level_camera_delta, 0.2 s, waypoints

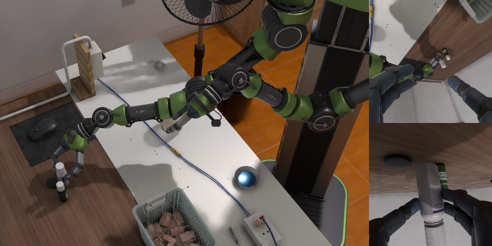R -368 1516 1039, -31 47 -83, 93 -3 -36, 25, tips 0 -21 144, 12 21 146, -12 22 147. L 9 1256 1049, -63 77 1, -38 -30 -87, 49, tips 0 34 145, 12 -33 146, -12 -33 147. Camera 1593, 2 77 64, 100 -3 0

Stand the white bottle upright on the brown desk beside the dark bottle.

R500502499500500500485t500524490i500479491m500475490 L500500500500500500501t500500500i500499500m500500500
